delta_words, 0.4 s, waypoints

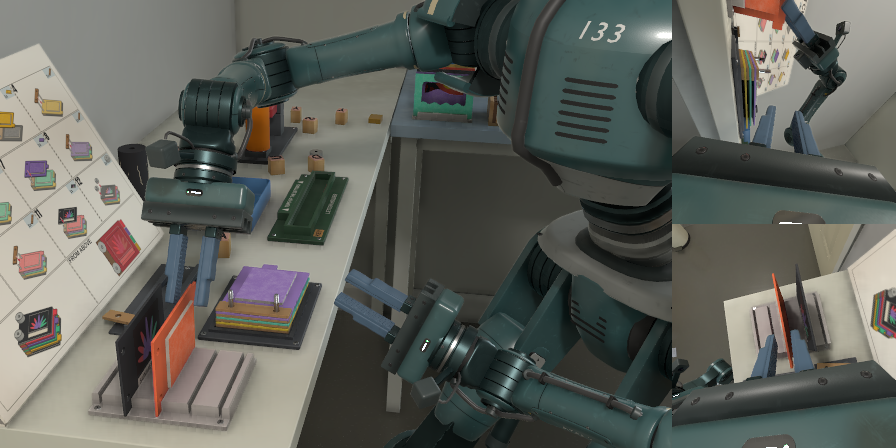R -152 422 736, -9 83 -56, -99 0 15, 21. L 27 460 817, -86 -35 36, 37 -93 -2, 24. Base. Camera 517, 1 42 91, 100 -2 0

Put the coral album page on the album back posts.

R left 1 down 13 near 5 tipaway 0 L right 0 B500500500
